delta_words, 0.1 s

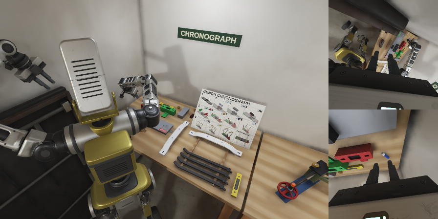R -250 771 1183, 28 86 42, -86 4 50, 26. L -558 384 706, 28 91 30, 32 -38 87, 26. Base. Camera 886, -1 61 79, 100 1 0

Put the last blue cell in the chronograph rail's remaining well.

R right 21 down 17 away 15 ccw 13 tipleft 1 L right 0 B500500500
